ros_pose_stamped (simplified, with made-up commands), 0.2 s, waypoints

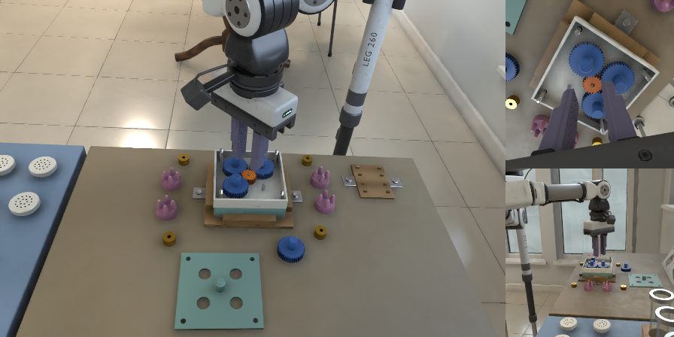R 654 32 95, 0 1 -100, -38 -92 -1, 25. Base. Camera 1074 155 489, -70 -19 -69, -33 94 8
pose: {position: {x: 0.6535, y: 0.0323, z: 0.0953}, orientation: {x: -0.981, y: 0.196, z: 0.002, w: 0.005}}
gripper: {position: 0.0249}
base: {forward: 0.0000, left: 0.0000, turn_left: 0.000}

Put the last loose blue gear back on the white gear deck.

pose: {position: {x: 0.6839, y: 0.0755, z: 0.0958}, orientation: {x: -0.981, y: 0.195, z: 0.002, w: 0.005}}
base: {forward: 0.0001, left: 0.0001, turn_left: 0.000}
